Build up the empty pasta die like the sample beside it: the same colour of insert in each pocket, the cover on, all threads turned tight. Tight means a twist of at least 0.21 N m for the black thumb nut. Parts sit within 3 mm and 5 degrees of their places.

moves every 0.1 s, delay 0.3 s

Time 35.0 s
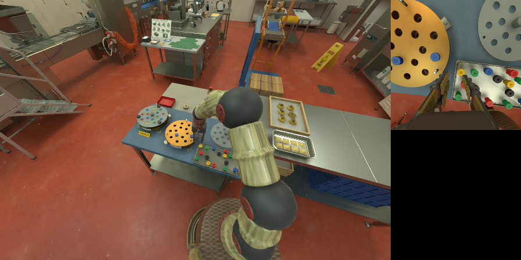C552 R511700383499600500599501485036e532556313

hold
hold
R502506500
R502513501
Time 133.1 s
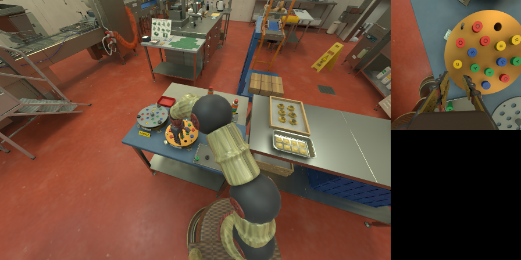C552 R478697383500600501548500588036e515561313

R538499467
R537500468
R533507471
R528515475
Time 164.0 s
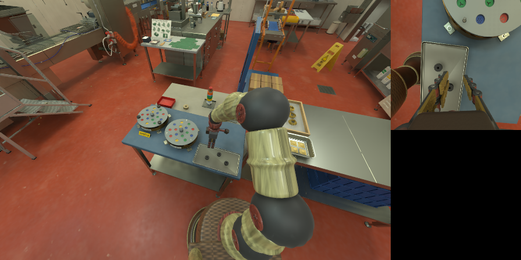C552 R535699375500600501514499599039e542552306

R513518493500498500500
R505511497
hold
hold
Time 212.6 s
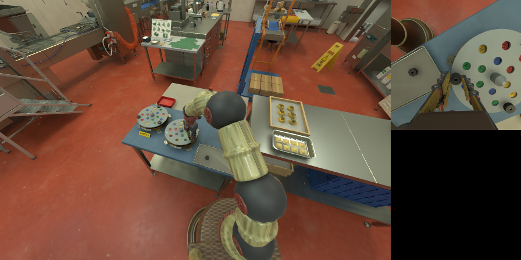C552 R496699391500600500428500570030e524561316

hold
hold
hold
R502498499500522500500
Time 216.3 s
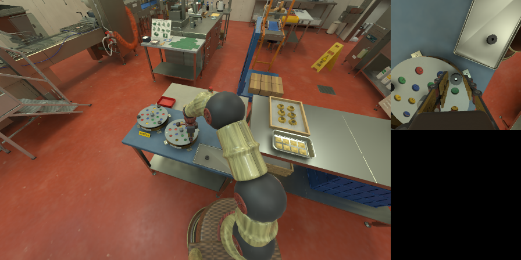C552 R496701391500600500519500402040e524562317

R502498499500445500500
R501498499500445500500
R500498499500445499500
R501498499500444499500
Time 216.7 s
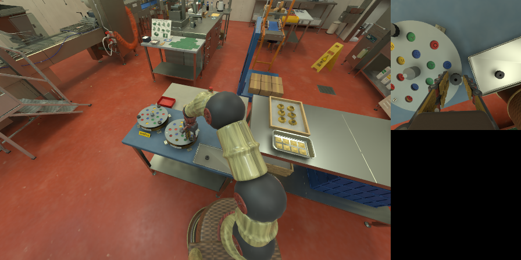C552 R496701391500600500585500448040e524562317

R501498499500444500500
R501498499500445500500
R501498499500445500500
R501499499500445500500
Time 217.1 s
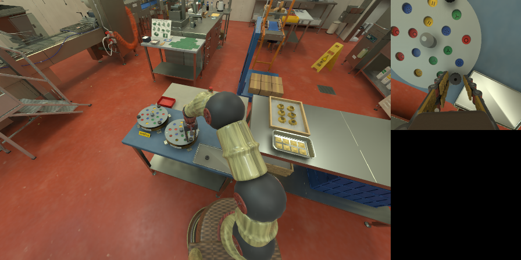C552 R496701390500600500596500528040e524562317

R501499499501445500500
R501498499501445499500
R501497499500445499500
R501498499500445500500
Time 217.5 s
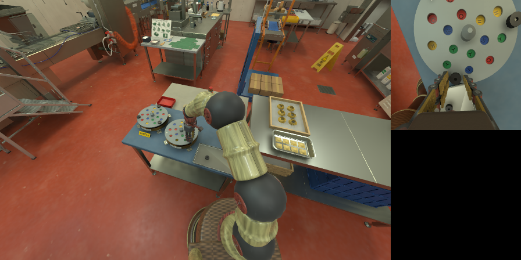C552 R496701391500600500544500590040e524562317

R501499499500445500500
R501498498500445500500
R501498499500444500500
R501498499500444500480
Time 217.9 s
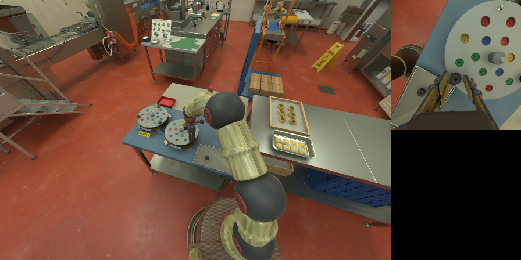C552 R496701391500600500464500593040e524562317

R501498499501445499500
R501498499501449500500
R501498498500468500500
R501498499500488500500
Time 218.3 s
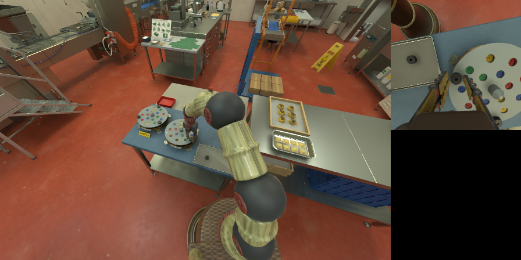C552 R496701391500600500407500536040e524562317

hold
hold
hold
hold
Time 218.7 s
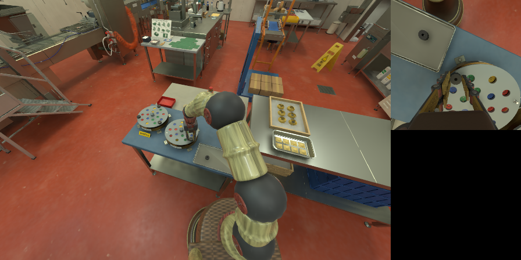C552 R496701390500600500401500487030e524562317

R502499499500524500500
R502499499500547500500
R502499499500555500500
R502499499500556501500
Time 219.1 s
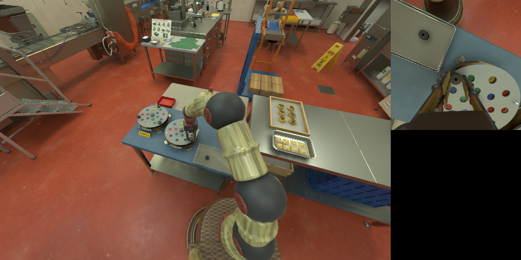C552 R496701391500600500401500487030e524562317

R502499499500557501500
R502498499500557501500
R502498499500556501500
R502498499500556500500
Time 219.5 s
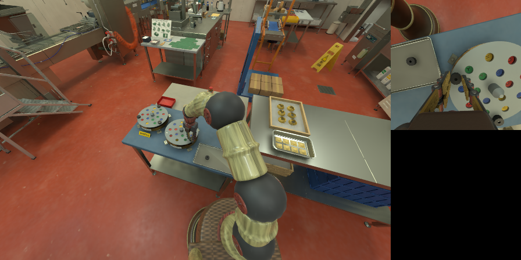C552 R496701391500600500418500557030e524562317

R502498499500557500500
R502499499501557500500
R502499499501556500500
R502499499500556501500
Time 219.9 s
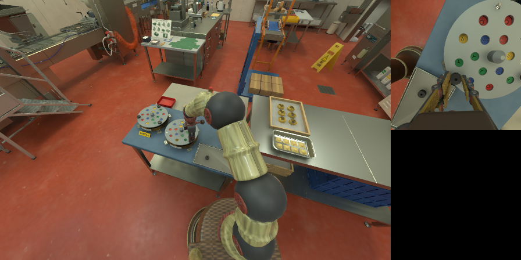C552 R496701390500600500487500599030e525562317

R502499499500557501500
R502498499500557500500
R502498500500556500500
R502499500500556501500
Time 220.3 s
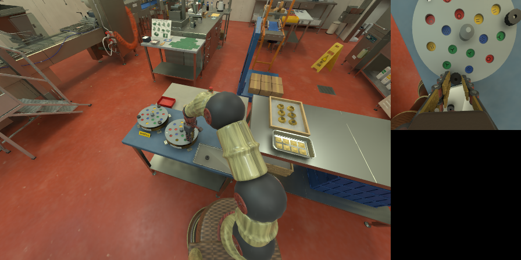C552 R496701391500600500565500576030e525562317

R502498500501557501500
R502498500501557500500
R502498500500556501500
R502498500500556501500
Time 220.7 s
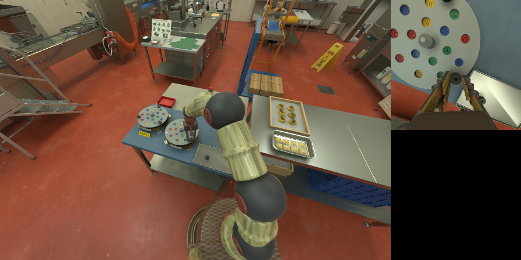C552 R496701391500600500600500504030e525562317

R502498499501557500500
R502498499501557500500
R502498499501556500500
R503498499501556500500
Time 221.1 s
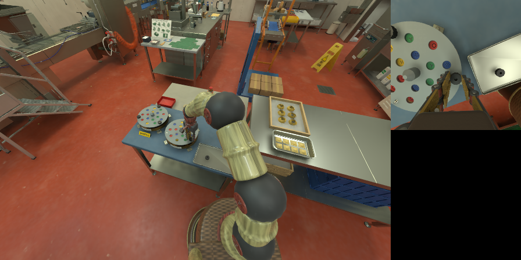C552 R496701390500600499570500429030e525562317

R503498499501557500500
R503498499501557500510
R502498499500556500500
R502498499500549500500
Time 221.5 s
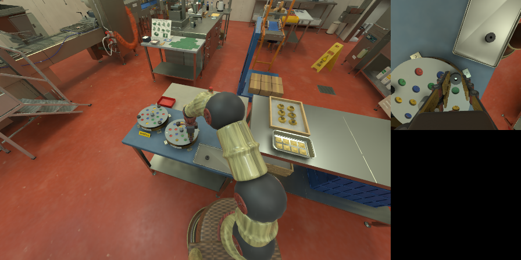C552 R496701390500600500495500400030e525562317

R502498499501511500500
R502498499501469500500
R501498499500449500500
R501498499500445499500
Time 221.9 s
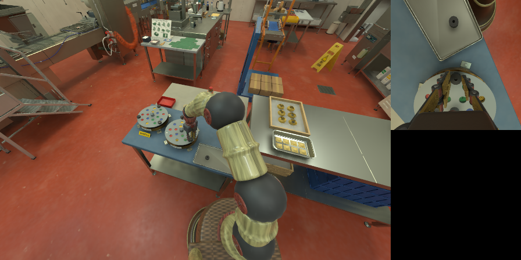C552 R496701390500600500425500434030e525562317

R501499499500445499500
R500499499500445500500
R501498499500444500500
R502498499500444500500
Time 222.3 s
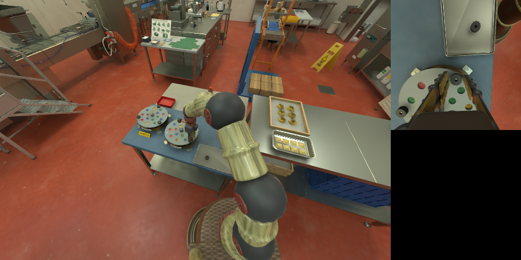C552 R496701390500600500477500403040e524562317

R501498499500445500500
R501498499500445500500
R501498499500445499500
R501498499500445499500
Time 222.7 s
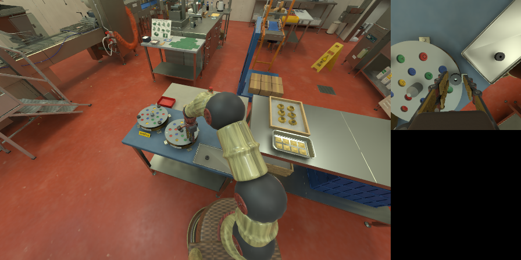C552 R496701390500600500557500418040e524562317

R501498499500445500500
R501498499500445500500
R501498499500445500500
R501498499500445500500
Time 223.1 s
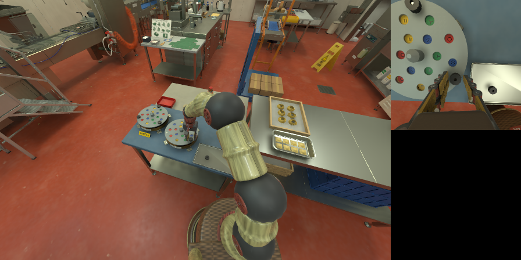C552 R496701390500600500599500486040e524562317

R501498499501445500500
R501499499501444500500
R501498499500444499500
R501498499500445499500
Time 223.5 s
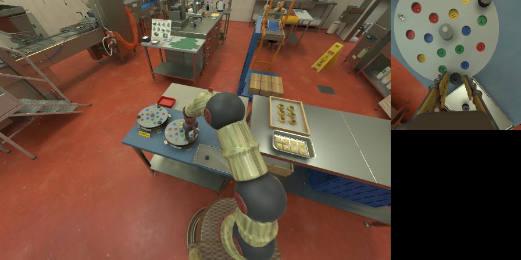C552 R496701391500600500577500563040e524562317

R501498499500445500500
R501499499500445500500
R501498499500445500500
R501498499500445500500
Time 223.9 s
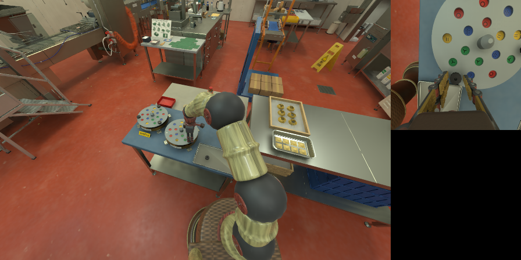C552 R496701391500600500505500600040e524562317

R501498499501445500500
R501498499501445500480
R501498498500445499500
R501498499500448499500
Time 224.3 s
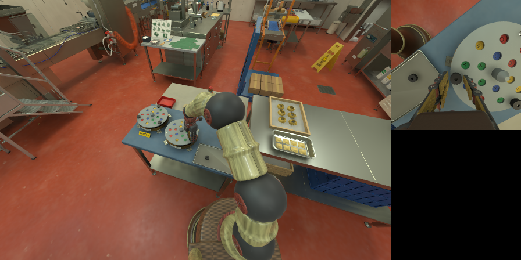C552 R496701391500600500430500571040e524562317

R501498499500467500500
R501498499
hold
hold
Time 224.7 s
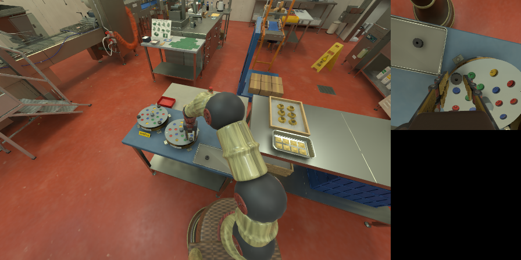C552 R496701391500600500400500498039e524562317

hold
hold
R502498499500523500500
R502498499500546500500
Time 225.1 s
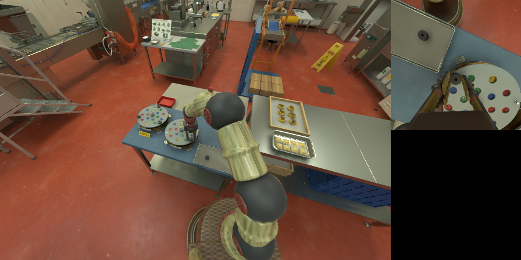C552 R496701390500600500401500488030e525562317

R502498499500555500500
R502498499500556501500
R502498499501557501500
R502498499501557500500
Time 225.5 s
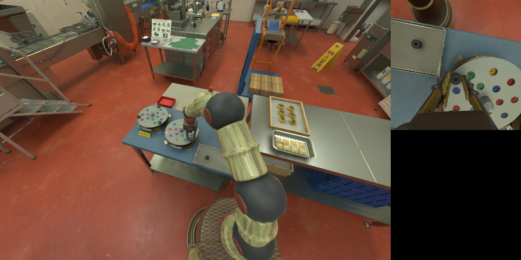C552 R496701390500600500402500520030e525562317

R502498499500556501500
R502498499500556501500
R502498499500556500500
R502498499500556500500
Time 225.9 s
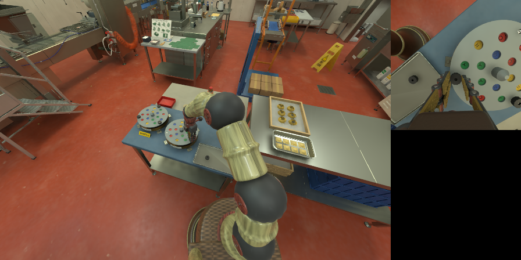C552 R496701390500600500449500586030e524562317

R502498499501557500500
R502498499501557500500
R502498499500556501500
R502498499500556501500
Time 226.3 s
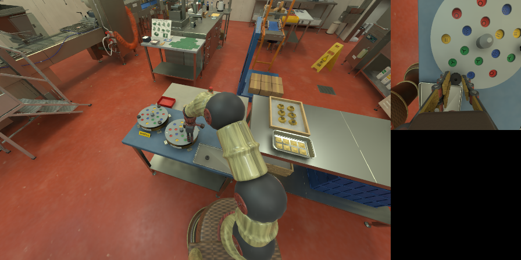C552 R496701390500600500529500596030e525562317

R502498499500556500500
R502498499500556500500
R502498499500557501500
R502498499500557501500
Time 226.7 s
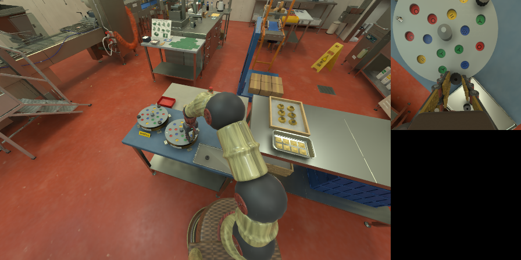C552 R496701390500600500590500543030e525562317

R502498499500556501500
R502498499501556501500
R502498499501556500500
R502498499501556500500
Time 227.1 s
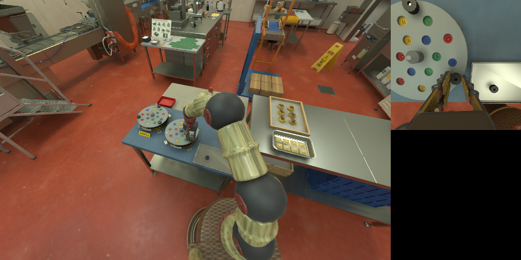C552 R496701390500600500593500463030e525562317

R502498499501557501500
R502498499500557501500
R502498499500556500500
R502498499500556500510
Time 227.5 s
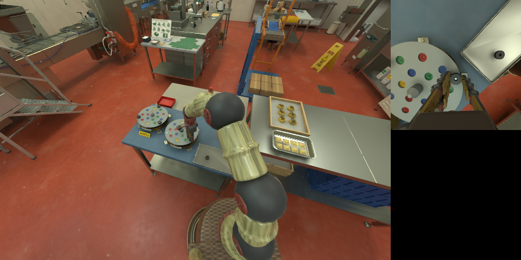C552 R496701390500600500536500407030e524562317

R502498499500556500500
R502498499500549500500
R502498499500511500500
R501498500500469500500
